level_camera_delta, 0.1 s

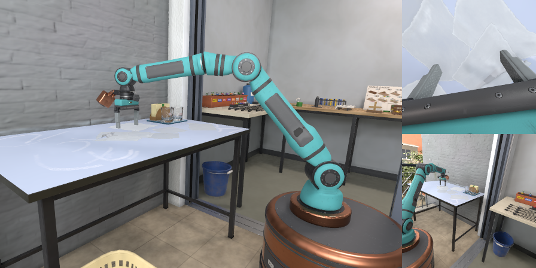R -348 207 1163, 0 100 0, -51 1 -86, 104. Base. Camera 1015, 1 20 98, 100 -4 0

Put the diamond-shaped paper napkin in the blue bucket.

R500510500500500500500 B500500500
